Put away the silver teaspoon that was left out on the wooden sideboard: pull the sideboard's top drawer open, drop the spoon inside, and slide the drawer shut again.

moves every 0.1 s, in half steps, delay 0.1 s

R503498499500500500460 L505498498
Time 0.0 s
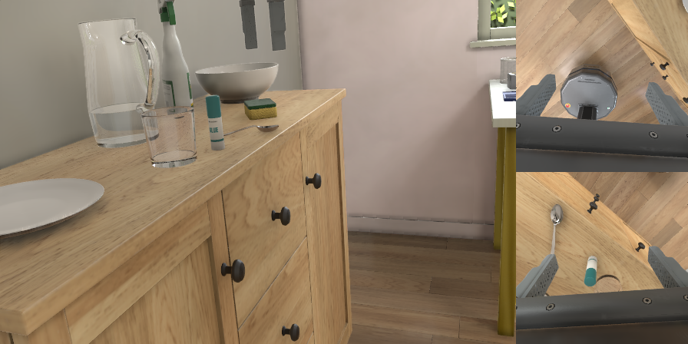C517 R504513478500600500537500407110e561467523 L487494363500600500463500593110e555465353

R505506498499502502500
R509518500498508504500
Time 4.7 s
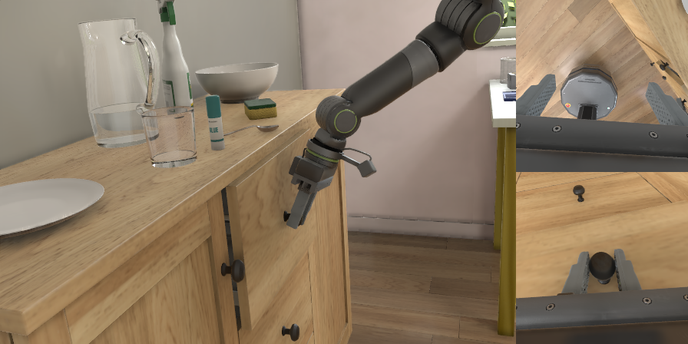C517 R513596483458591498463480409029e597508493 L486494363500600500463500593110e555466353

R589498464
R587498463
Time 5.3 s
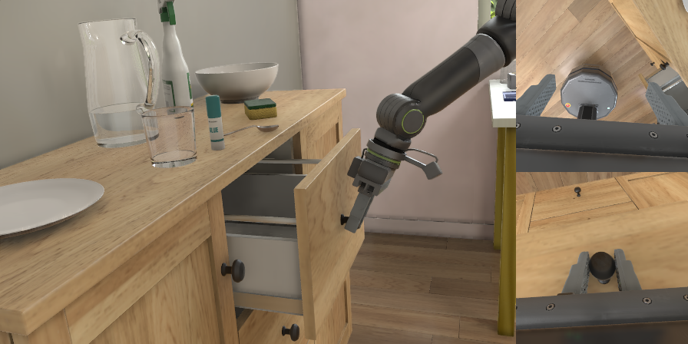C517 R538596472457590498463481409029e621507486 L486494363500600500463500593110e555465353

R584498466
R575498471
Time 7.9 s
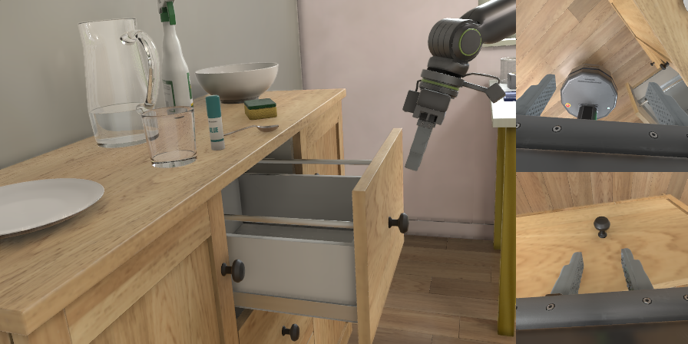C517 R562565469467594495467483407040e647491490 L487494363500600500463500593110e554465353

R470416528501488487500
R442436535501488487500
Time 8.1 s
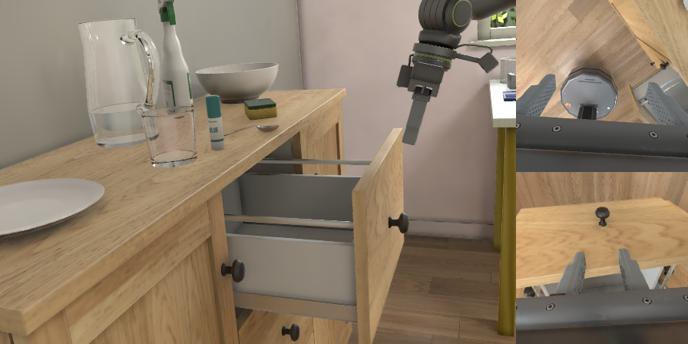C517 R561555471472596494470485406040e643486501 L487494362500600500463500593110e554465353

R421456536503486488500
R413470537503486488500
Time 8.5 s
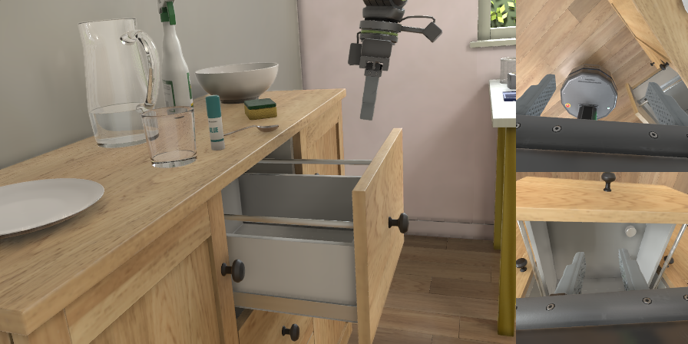C517 R543546480482598494479490403040e613475525 L486494363500600500463500593110e554465352

R411478536504490491500
R410480538506488492500
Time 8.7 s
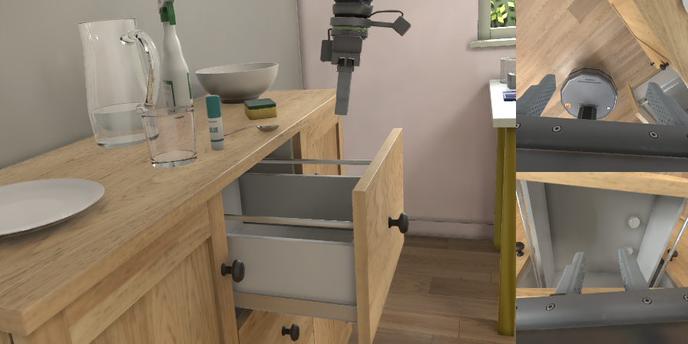C517 R533544484485599495482492402040e600471529 L487494362500600500463500593110e555465352

R410482538506488492500
R410484538504490491500
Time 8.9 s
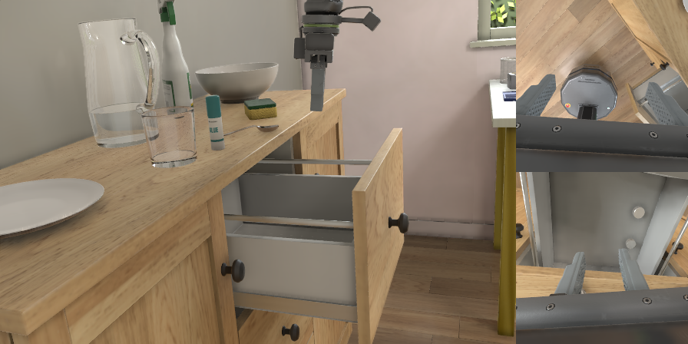C517 R522542488489599496487495401040e590470529 L487494362500600500463500593110e555465352

R410488538504490491500
R410496538505490494500
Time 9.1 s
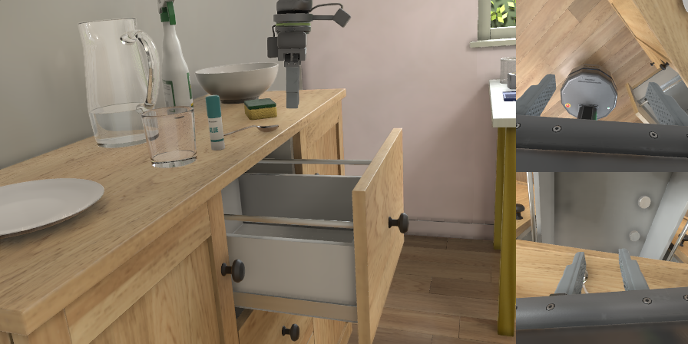C517 R512540492493600497490497401040e581471528 L487494363500600500463500593110e555465352

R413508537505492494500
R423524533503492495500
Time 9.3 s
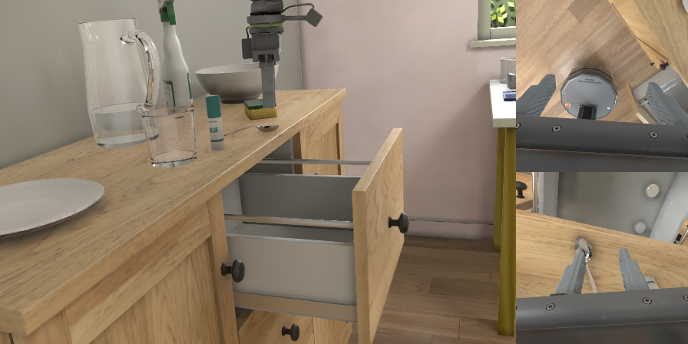C517 R501540497496600498494498400040e574474524 L487494363500600500463500593110e555465353

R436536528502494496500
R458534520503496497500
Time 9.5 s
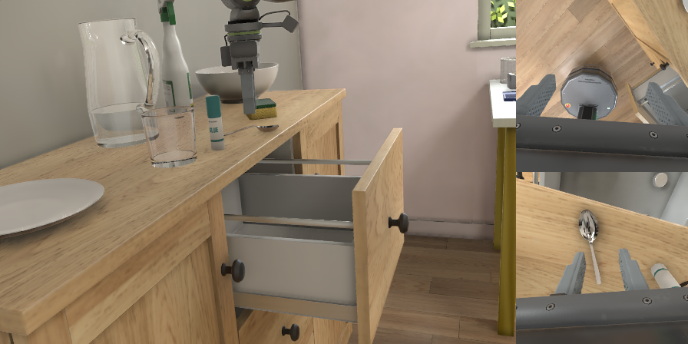C517 R493544500499600498497498400040e566478519 L487494362500600500463500593110e555465353

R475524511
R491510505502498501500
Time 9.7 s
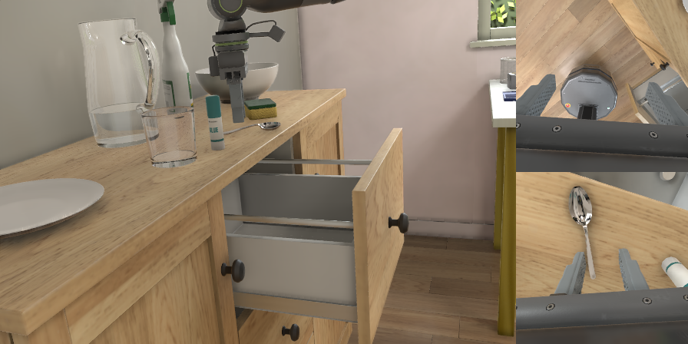C517 R488547502500600499498499400040e561482514 L486494363500600500463500593110e555465353

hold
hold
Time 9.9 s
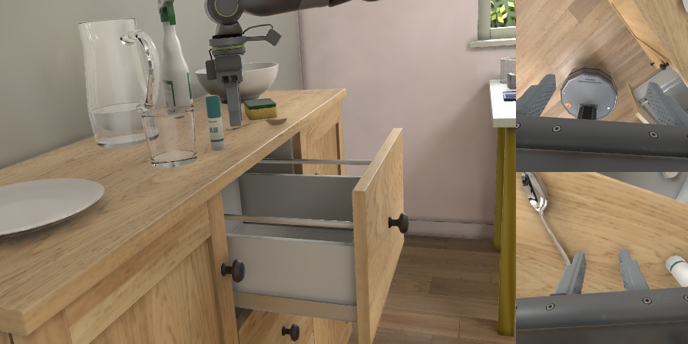C517 R487548502500600499498499400040e560483512 L487494362500600500463500593110e555465353

hold
R505498509502496501500
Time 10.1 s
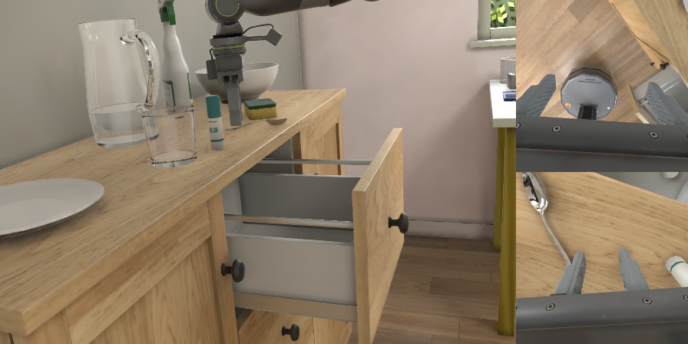C517 R487548503500600500498500400040e560483512 L487494363500600500463500593110e555465353

R510496522502492501500
R517494539500486500500
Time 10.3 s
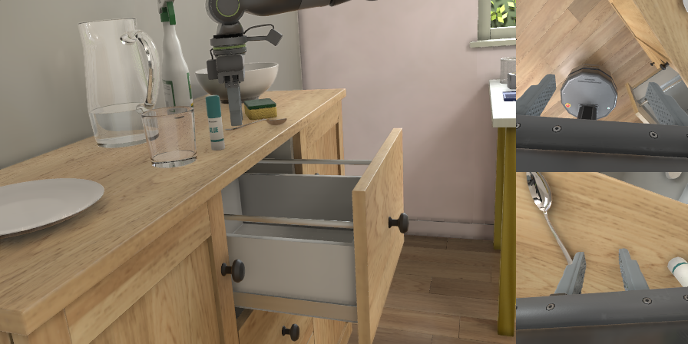C517 R488548504500600500501500400040e560483513 L487494363500600500463500593110e555465353

R521494549500482500500
R521498549500482500500
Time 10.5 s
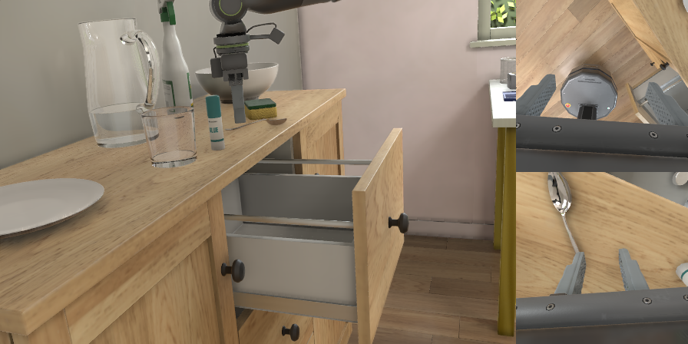C517 R489548509500600500507500400040e562481515 L487494362500600500463500593110e555465353

R517504539500486500500
R510514520500492500500
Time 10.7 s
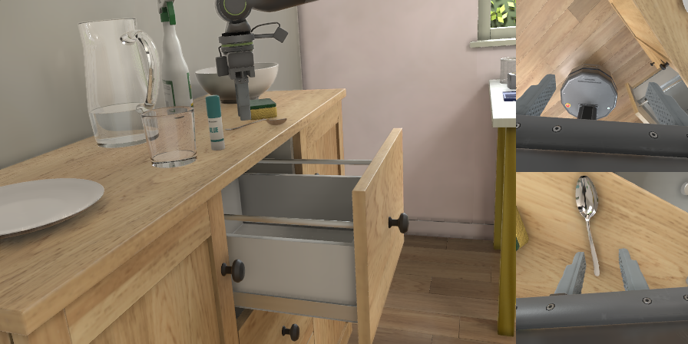C517 R491548514500600500513500401040e563478518 L487493363500600500463500593110e555465353

R506522507500496500460
R503522499
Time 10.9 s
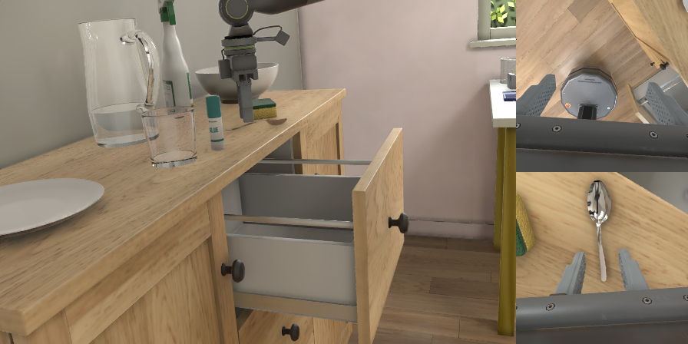C517 R492550516500600500516500401040e564478518 L487494363500600500463500593110e555465353

R503518499
R504510500
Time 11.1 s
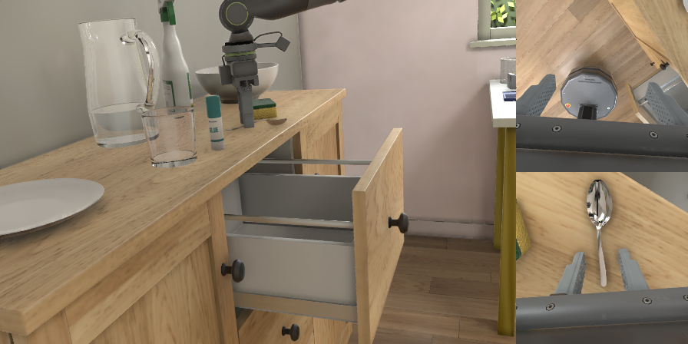C517 R492553516500600500516500401039e564479517 L487494362500600500463500593110e555465352

hold
hold
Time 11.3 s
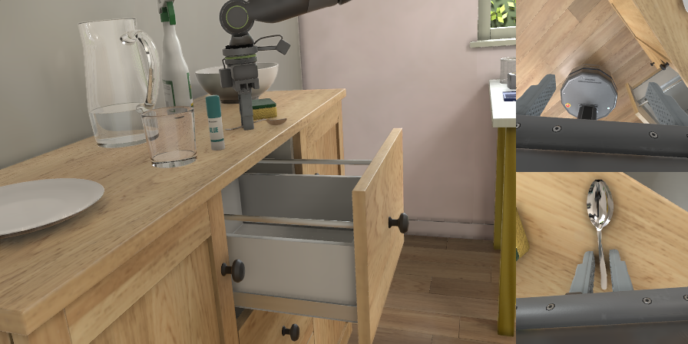C517 R492554516500600500516500401010e564480516 L487494362500600500463500593110e555465352

hold
hold
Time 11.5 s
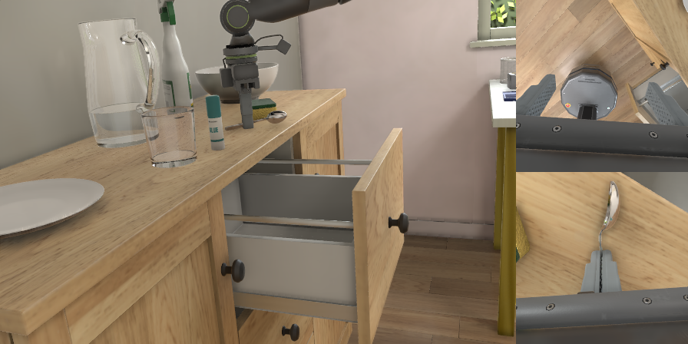C517 R492554516500600500516500401001e564480516 L487494363500600500463500593110e555465353

R501498498
hold
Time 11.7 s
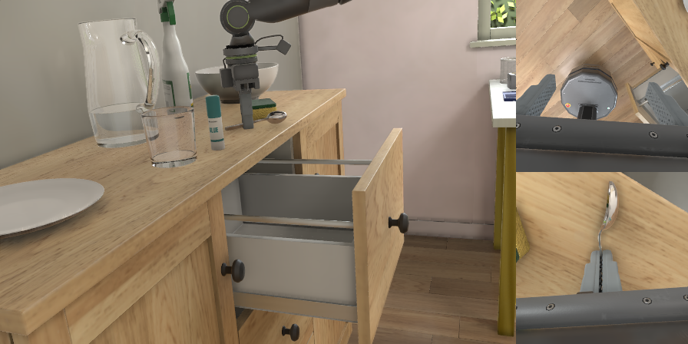C517 R492554516500600500516500401001e564480516 L487494363500600500463500593110e555465353

hold
hold
R505484498
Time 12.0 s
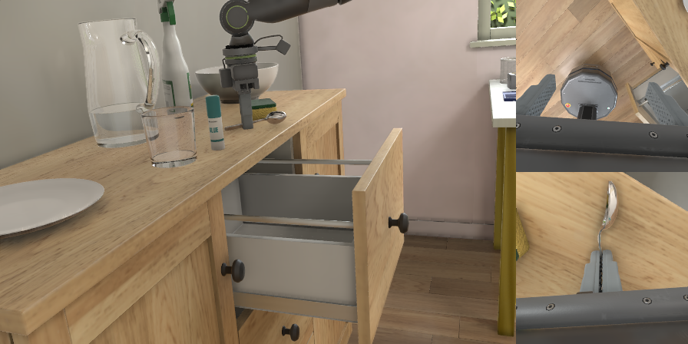C517 R492554516500600500516500401002e564480516 L487494363500600500463500593110e555465353

R509468495
R523454484
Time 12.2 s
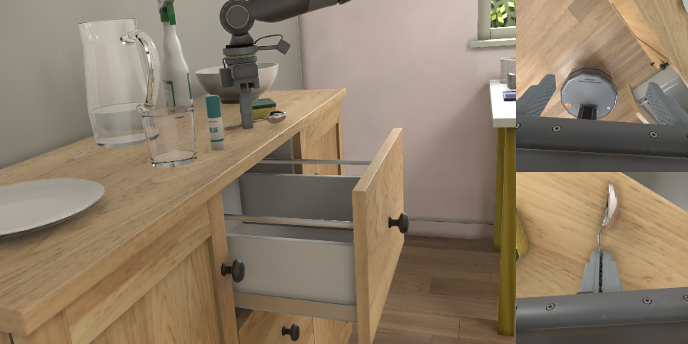C517 R492553516500600500516500401002e564480517 L487494363500600500463500593110e555465353

R542450471
R560466451
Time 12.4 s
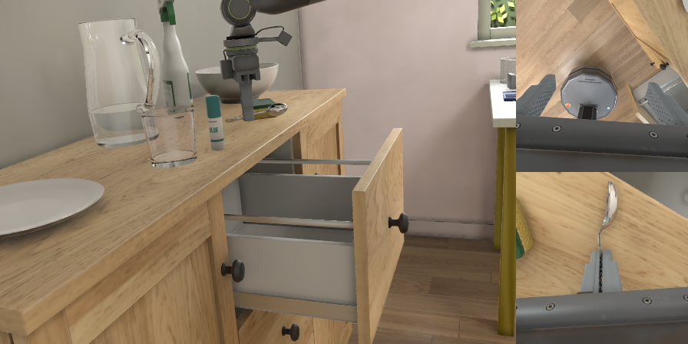C517 R494548515500600500516500401002e566477520 L487494363500600500463500593110e555465352

R573486437
R578500430
